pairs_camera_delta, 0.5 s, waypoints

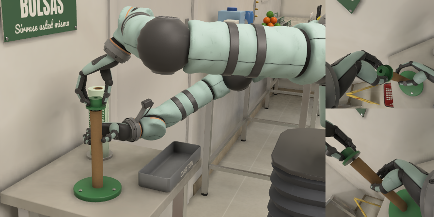R -161 74 1054, -20 28 -94, -98 -8 19, 22, tips 13 20 105, 18 54 105, 3 55 105. L -158 -21 1021, -1 96 29, 100 -1 7, 24, tips 10 -20 104, 18 -57 106, 3 -56 105. Base. Camera 519, 2 -96 -29

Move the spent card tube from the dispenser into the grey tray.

R: position x=+0 y=+0 z=+1 rotation rx=+0.0 ry=+0.0 rz=+0.0 grip=-14 thumb thumb_x=+0 thumb_y=+15 thumb_z=-4 index index_x=+0 index_y=-8 index_z=-2 middle middle_x=+0 middle_y=-4 middle_z=-1 | L: position x=-1 y=-1 z=+3 rotation rx=+0.6 ry=-46.6 rz=-13.6 grip=-1 thumb thumb_x=+0 thumb_y=+1 thumb_z=+0 index index_x=+0 index_y=+0 index_z=+0 middle middle_x=+0 middle_y=+1 middle_z=+0 | base forward=+0 left=+0 turn_left=+0.0
